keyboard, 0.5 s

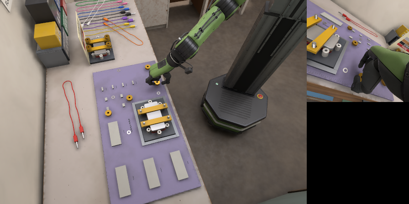R 26 692 502, 0 100 -2, -100 0 -9, 14, tips 17 27 106, 17 67 108, 6 44 74, -10 40 66. Base. Camera 728, 0 86 51, 100 -1 0

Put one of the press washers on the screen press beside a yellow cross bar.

> d1 f7 s18 i1 q6 j1
